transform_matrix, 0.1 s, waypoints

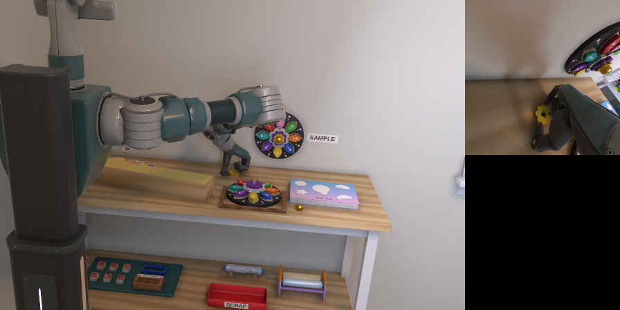R 600 -344 -4, 0 1 -100, 69 -72 0, 28, tips 16 17 106, 16 77 107, 6 44 74, -10 41 66, -21 39 59. Base. Camera -943 -445 639, 94 7 -34, 9 -99 5
matrix: 0.720 0.694 0.004 0.600 0.694 -0.720 0.006 -0.344 0.007 -0.002 -1.000 -0.004; gripper: 0.028; thumb: 0.016 0.017 0.106; index: 0.016 0.077 0.107; middle: 0.006 0.044 0.074; ring: -0.010 0.041 0.066; little: -0.021 0.039 0.059
base: 0.000 0.000 0.000

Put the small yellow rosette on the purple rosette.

matrix: 0.720 0.694 0.003 0.600 0.694 -0.720 0.006 -0.345 0.007 -0.002 -1.000 -0.003; gripper: 0.021; thumb: 0.017 0.022 0.106; index: 0.017 0.071 0.108; ring: -0.010 0.041 0.067; little: -0.022 0.039 0.060
